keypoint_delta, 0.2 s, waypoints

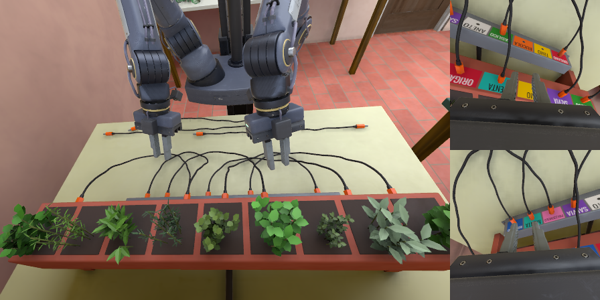R -219 432 339, -13 91 -39, 95 0 -31, 24. L 82 391 263, 12 91 -40, 96 0 28, 24. Base. Camera 583, -8 78 61, 100 10 0

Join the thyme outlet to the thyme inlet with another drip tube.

R514497523489500510485500499 L534507529509500509512500499 B500500500
